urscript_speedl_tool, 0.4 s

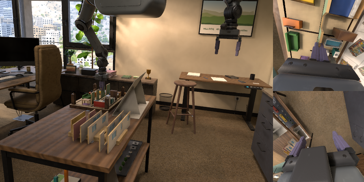R 493 64 1169, 0 100 0, 83 0 -55, 94. L -257 427 1664, 0 100 0, 97 0 -25, 5. Base. Camera 544, 1 25 97, 100 -5 0

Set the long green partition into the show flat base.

speedl(in_tool([0.000, 0.000, 0.000, 0.00, 0.00, 0.00]), a=5) # right
rq_move(0) # right
speedl(in_tool([-0.001, 0.001, 0.008, 0.00, 0.00, 0.00]), a=5) # left
rq_move(255) # left
set_base([0.000, 0.000, 0.000])
